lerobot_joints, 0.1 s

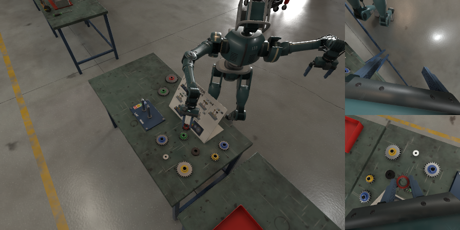R joints 102 32 -109 49 -87 61 25, 715 -340 210, 49 -8 -87, -13 -99 1, 34. L joints 168 71 -136 101 117 -115 26, 336 416 379, -1 -1 -100, 0 100 -1, 110. Torso joints 330. Base. Camera 1397 -315 1213, -59 -10 -80, -15 99 -1
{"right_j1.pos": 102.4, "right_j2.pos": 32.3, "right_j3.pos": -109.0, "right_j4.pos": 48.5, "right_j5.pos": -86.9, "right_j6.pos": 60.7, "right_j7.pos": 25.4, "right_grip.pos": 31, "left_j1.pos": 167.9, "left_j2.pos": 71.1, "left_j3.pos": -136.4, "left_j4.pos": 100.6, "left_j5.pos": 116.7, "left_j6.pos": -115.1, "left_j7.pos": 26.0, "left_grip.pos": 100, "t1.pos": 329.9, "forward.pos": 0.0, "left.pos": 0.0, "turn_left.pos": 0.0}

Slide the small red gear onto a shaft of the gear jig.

{"right_j1.pos": 102.3, "right_j2.pos": 32.3, "right_j3.pos": -109.0, "right_j4.pos": 48.5, "right_j5.pos": -86.8, "right_j6.pos": 60.7, "right_j7.pos": 25.3, "right_grip.pos": 0, "left_j1.pos": 167.9, "left_j2.pos": 71.1, "left_j3.pos": -136.4, "left_j4.pos": 100.7, "left_j5.pos": 116.8, "left_j6.pos": -115.1, "left_j7.pos": 26.0, "left_grip.pos": 100, "t1.pos": 330.0, "forward.pos": 0.5, "left.pos": 0.0, "turn_left.pos": -0.5}
